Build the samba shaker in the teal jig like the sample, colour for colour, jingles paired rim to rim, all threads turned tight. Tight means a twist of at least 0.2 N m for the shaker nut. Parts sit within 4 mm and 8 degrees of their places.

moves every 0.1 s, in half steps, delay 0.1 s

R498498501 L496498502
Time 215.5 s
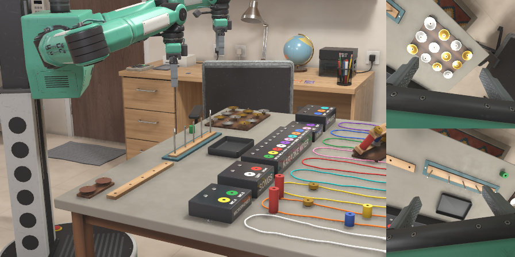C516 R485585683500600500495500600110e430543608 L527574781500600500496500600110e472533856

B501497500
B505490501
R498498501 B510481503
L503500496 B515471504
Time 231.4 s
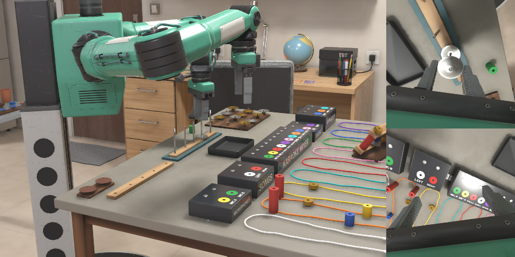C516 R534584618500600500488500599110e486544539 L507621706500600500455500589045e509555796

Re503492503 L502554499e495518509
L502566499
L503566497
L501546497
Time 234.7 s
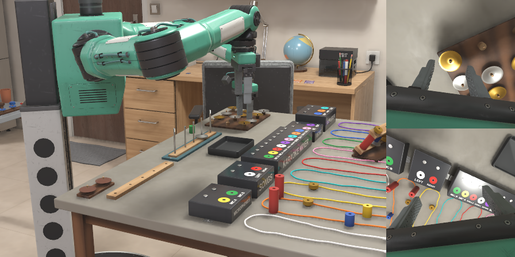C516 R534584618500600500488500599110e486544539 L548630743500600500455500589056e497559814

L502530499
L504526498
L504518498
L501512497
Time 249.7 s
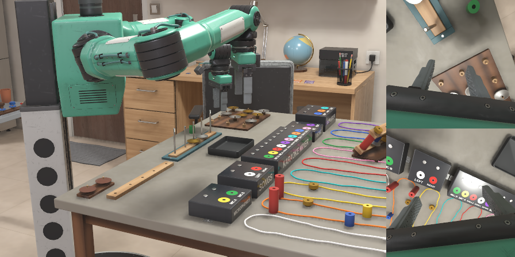C516 R534584618500600500488500599110e486544539 L526621740500600499465501594056e490554821

L553526588500506500500
L550528586500506500500
L541528570502504499500
L530528546502502499500
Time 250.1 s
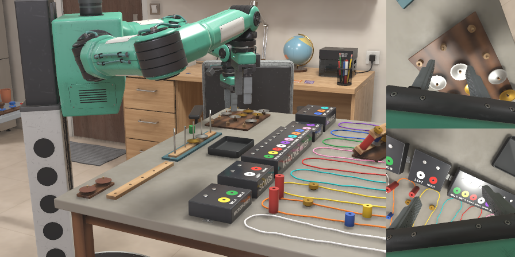C516 R534585618500600500488500599110e486544539 L537627759500600499470501595056e482556828

L515518522
L507508506
hold
hold
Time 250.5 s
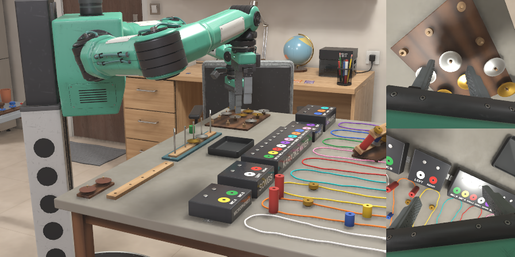C516 R534584618500600500488500599110e486544539 L541630766500600499471501596056e480558829

L503514497
L503526497e487500510
L502530499
L502526499
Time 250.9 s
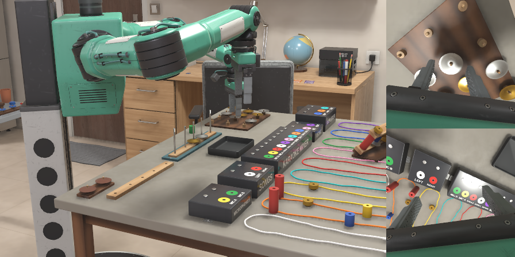C516 R534585618500600500488500599110e486544539 L541633766500600500471500596056e481558829

L502518499
L504512498
hold
hold
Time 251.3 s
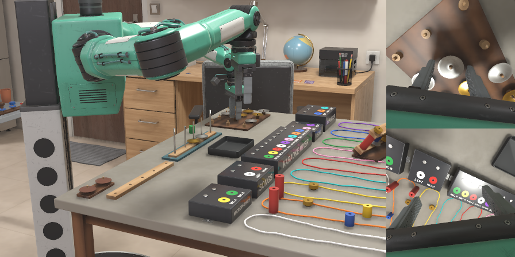C516 R534584618500600500488500599110e486544539 L541636766500600500471501596056e481560829

L502502499500500500479
L502504499
hold
hold
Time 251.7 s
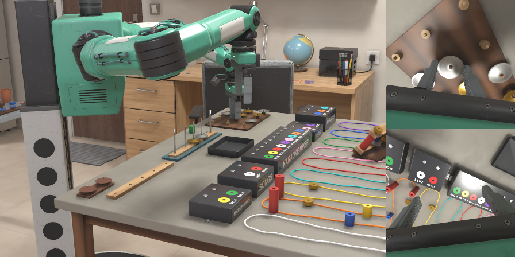C516 R534584618500600500488500599110e486544539 L541636766500600500471501596045e481560829

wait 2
L501472497
L499440492
L487432469501498502500
L472444442501496502500e498468501
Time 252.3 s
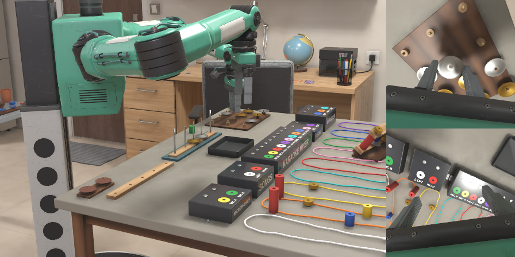C516 R534584618500600500488500599110e486544539 L541628764501600499470501595045e480557829

L462462423500496500500e505472496
L456474412500496500500
L452480409501494502500
L454480409501494502500
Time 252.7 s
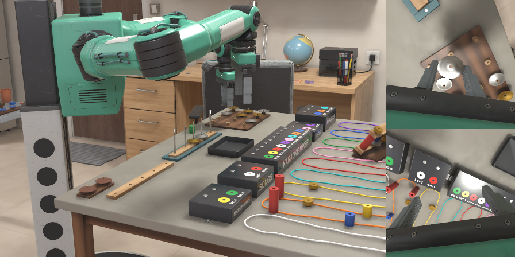C516 R534585618500600500488500599110e486544539 L531619748501600500467500594045e485552825

L455482410498494501500
L455480410498494501500e530482468
L455480410500494500500e534474462
L454480409500496500500e537476457
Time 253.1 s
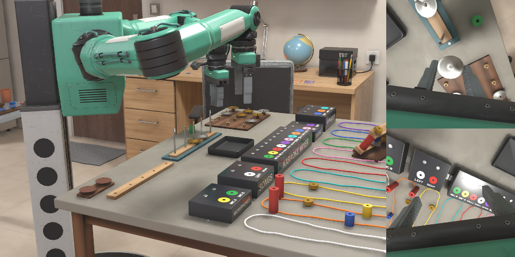C516 R534584618500600500488500599110e486544539 L520614728500600500463500593045e495550816

L454480409499496503500e538480446
L454480409499494503500
L453480411500494500500
L453480411500494500500
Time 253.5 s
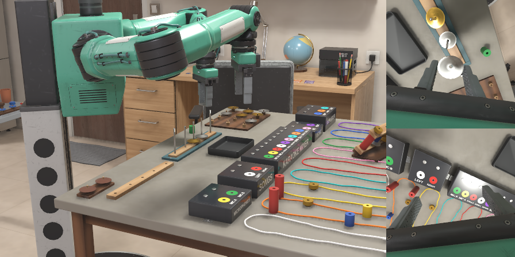C516 R534585618500600500488500599110e486544539 L508609706500600500458500591045e508545797

L454482409500494500500
L454490409498496501500
L459516415498496501500e527494418
L464542426e523508424
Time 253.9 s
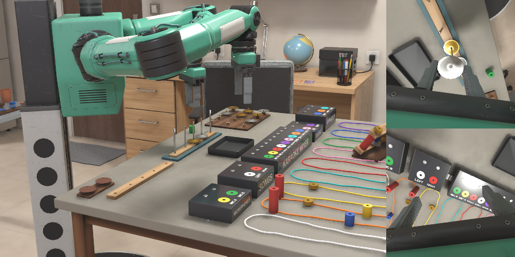C516 R534584618500600500488500599110e486544539 L498606690500600500455500590045e515543781

L474552446e516514448
L485546467e508516471
L494528485
hold
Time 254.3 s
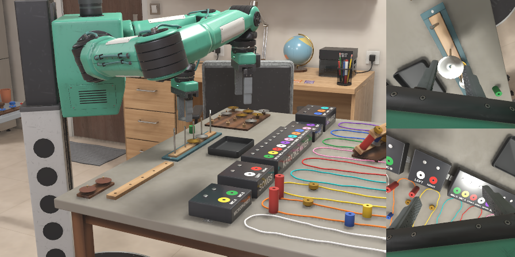C516 R534585618500600500488500599110e486544539 L493616680500600500455500589045e519547767

hold
hold
hold
hold
L504512498
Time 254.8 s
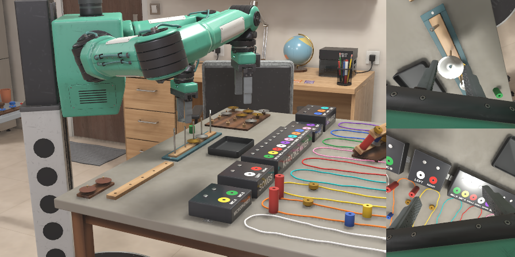C516 R534584618500600500488500599110e486544539 L493616680500600499455500589045e519548766

L504520500
L504522498
L504522498
L504530498
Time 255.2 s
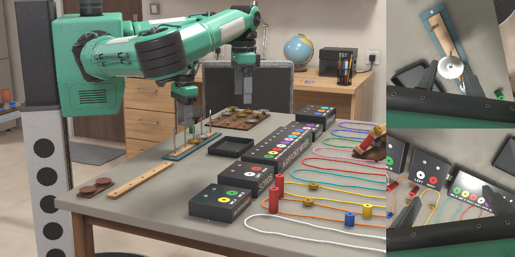C516 R534584618500600500488500599110e486544539 L493619680500600499455500589045e520550766

L501540497
L501552497
L501562497
L502562499
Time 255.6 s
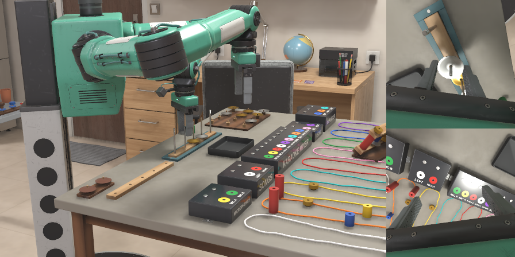C516 R534584618500600500488500599110e486544539 L493628680500600500455500589045e520555766

L504552498
L503534497
L501518497500500500510
L502506499500500500508
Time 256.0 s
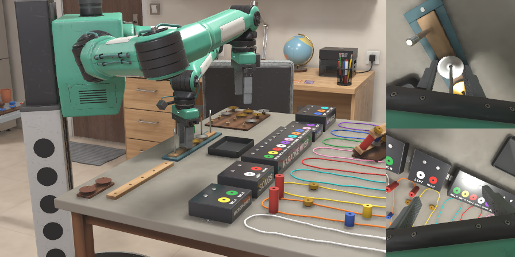C516 R534584618500600500488500599110e486544539 L493638680500600499455500589045e520562765

hold
hold
hold
L503504497
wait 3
L502470499e499466509
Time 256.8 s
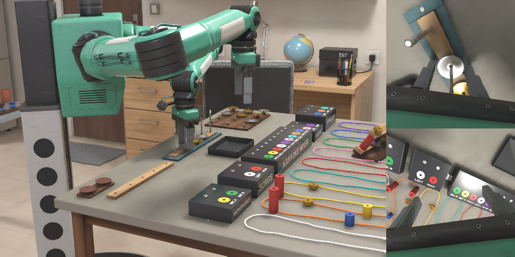C516 R534584618500600500488500599110e486544539 L493638680500600499455501589053e520562765

L502434499
L504412500
L509410507500500500503
L530426531
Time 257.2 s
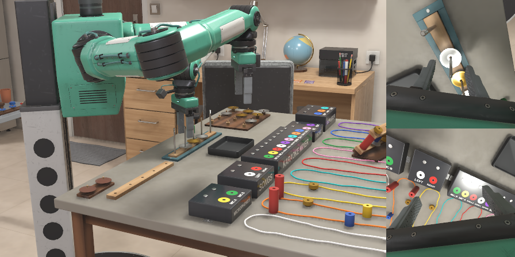C516 R534584618500600500488500599110e486544539 L493625680500600499455501589053e520554766

L549452556
L559480571
L566498577
L567506579503500501500e459488596
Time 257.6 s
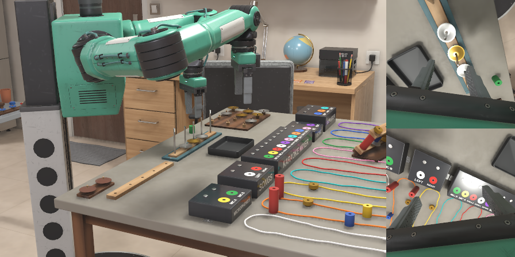C516 R534584618500600500488500599110e486544539 L502613691500600499455501589056e516547780

L567506579
L567506579
L567508581
L567508581
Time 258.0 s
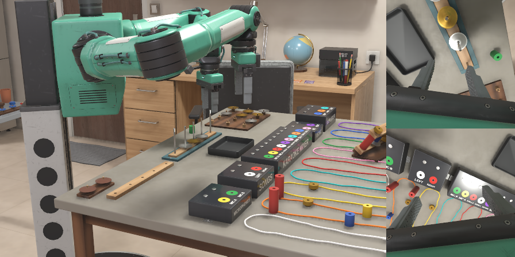C516 R534584618500600500488500599110e486544539 L516614708500600500455500589056e508547798

L567506581
L567506579
L567506579e452494558
L567506581e456492550
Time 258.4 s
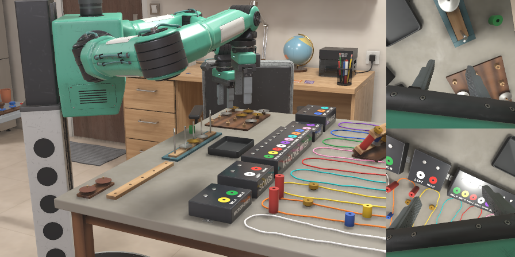C516 R534584618500600500488500599110e486544539 L531615726500600500455500589056e500549810

L567506581
L567516579
L565526575
L558546567
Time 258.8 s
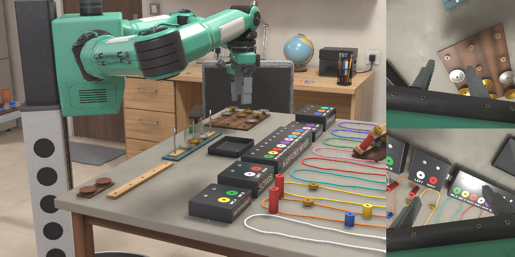C516 R534584618500600500488500599110e486544539 L545616744500600500455500589056e494550817

L546564555
L533564538e482516518
L522552523
L513528510
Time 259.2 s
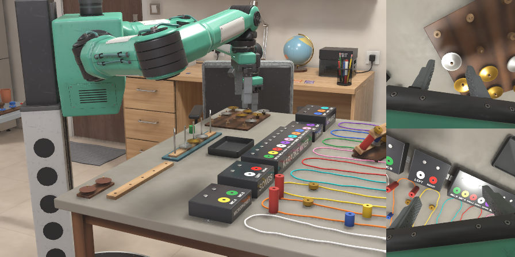C516 R534585618500600500488500599110e486544539 L555628756500600500455500589056e493556819

hold
hold
hold
L504518498
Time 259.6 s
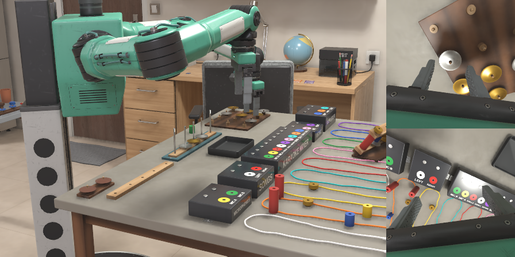C516 R534584618500600500488500599110e486544539 L556631758500600500455500589056e493557818

L504532498
L501536497
L501528497
L501520497
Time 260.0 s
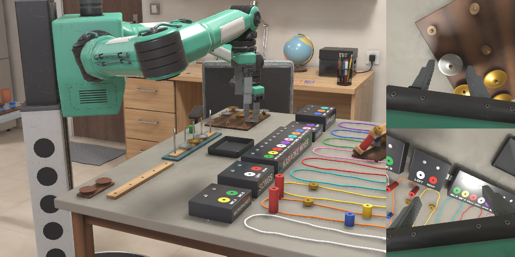C516 R534585618500600500488500599110e486544539 L556636758500600500455500589056e493559818

L504512498
hold
L504504498
L502504499500500500479
